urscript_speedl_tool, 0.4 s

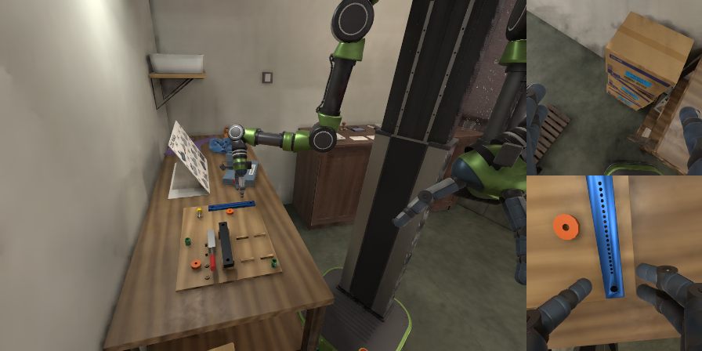R -85 531 899, 0 100 1, -21 -1 98, 43, tips 0 -31 145, 12 29 146, -12 29 146. L 283 237 265, -46 77 -44, -69 0 73, 126, tips 0 75 145, 12 -74 147, -12 -74 147. Base. Camera 618, 1 45 89, 100 -2 0

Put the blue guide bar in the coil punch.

speedl(in_tool([0.000, 0.001, 0.015, -0.01, 0.00, -0.01]), a=5) # right
rq_move(167) # right
set_thumb([0.000, 0.000, 0.000]) # right
set_index([0.000, 0.000, 0.000]) # right
set_middle([0.000, 0.000, 0.000]) # right
speedl(in_tool([0.000, 0.000, 0.000, 0.00, 0.00, 0.00]), a=5) # left
rq_move(0) # left
set_thumb([0.000, 0.000, 0.000]) # left
set_index([0.000, 0.000, 0.000]) # left
set_middle([0.000, 0.000, 0.000]) # left
set_base([0.000, 0.000, 0.000])
